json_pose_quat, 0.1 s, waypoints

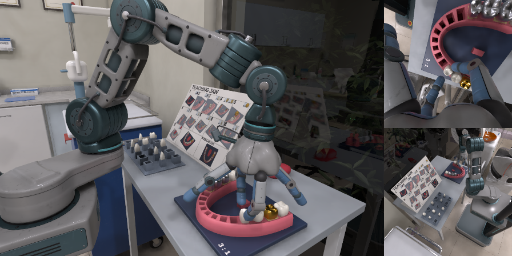R 451 -227 75, -8 4 -100, 91 -41 -8, 160, tips 0 -126 136, 24 0 157, 0 125 137, -24 0 158. Base. Camera 143 -542 383, 46 83 -30, 87 -49 0
{"arm": {"position": [0.451, -0.227, 0.075], "rotation": [0.036, -0.840, -0.541, 0.022], "gripper": 0.160, "thumb": [0.000, -0.126, 0.136], "index": [0.024, 0.000, 0.157], "middle": [0.000, 0.125, 0.137], "ring": [-0.024, 0.000, 0.158]}, "base": [0.000, 0.000, 0.000]}

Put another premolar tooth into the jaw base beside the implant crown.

{"arm": {"position": [0.444, -0.177, 0.095], "rotation": [0.032, -0.868, -0.496, 0.016], "middle": [0.000, 0.125, 0.136]}}
